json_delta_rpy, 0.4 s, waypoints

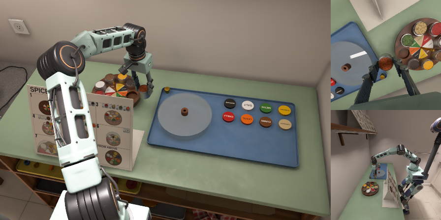R 622 66 127, 0 -2 -100, 22 98 -2, 49. Base. Camera -165 -257 1043, 59 18 -79, 22 -97 -6

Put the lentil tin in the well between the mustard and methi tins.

{"arm": {"position": {"x": 31.3, "y": 77.5, "z": -15.6}, "rotation": {"roll": 0.2, "pitch": -0.5, "yaw": 4.4}, "grip": 0.28}, "base": {"forward": 0.0, "left": 0.2, "turn_left": 0.0}}
